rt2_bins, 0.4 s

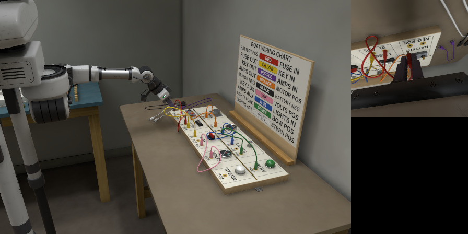R 752 388 96, 58 3 -81, -5 100 0, 11. Base. Camera 351 -925 700, 27 86 -43, 95 -30 -1

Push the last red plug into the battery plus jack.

0 144 132 106 130 111 121 255 128 128 128
